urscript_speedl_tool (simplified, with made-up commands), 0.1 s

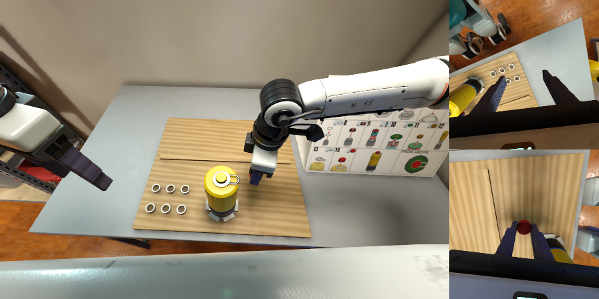R 89 447 225, -1 100 1, -25 0 -97, 31. L -272 300 148, 0 100 1, -96 0 28, 85. Base. Head -2 55. Camera 1324, 0 82 57, 100 0 0

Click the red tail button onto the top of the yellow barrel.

right: speedl(in_tool([0.000, 0.003, -0.221, 0.04, -0.03, -0.39]), a=5)
right: rq_move(218)
left: speedl(in_tool([0.000, 0.000, 0.000, 0.00, 0.00, 0.00]), a=5)
left: rq_move(86)
set_base([0.000, 0.000, 0.00])
set_head([0.00, 0.00])
